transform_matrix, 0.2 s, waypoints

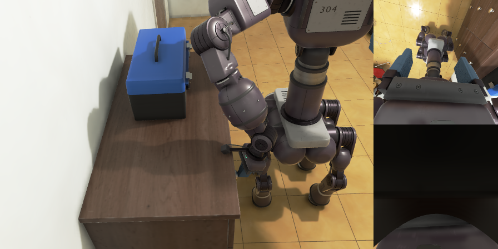R 566 -359 62, 0 -32 -95, -99 -16 5, 0. L 451 57 459, 0 0 -100, 0 -100 0, 94. Camera 1298 -493 949, -75 -5 -66, -1 100 -6
right matrix: 0.172 -0.985 0.002 0.566 -0.934 -0.164 -0.318 -0.359 0.313 0.053 -0.948 0.062; gripper: 0.000
left matrix: 1.000 0.001 -0.002 0.451 0.001 -1.000 -0.001 0.057 -0.002 0.001 -1.000 0.459; gripper: 0.094

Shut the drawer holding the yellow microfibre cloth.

right matrix: 0.170 -0.985 0.002 0.567 -0.927 -0.161 -0.338 -0.359 0.333 0.056 -0.941 0.063
left matrix: 1.000 0.000 -0.002 0.451 0.000 -1.000 0.001 0.055 -0.002 -0.001 -1.000 0.459
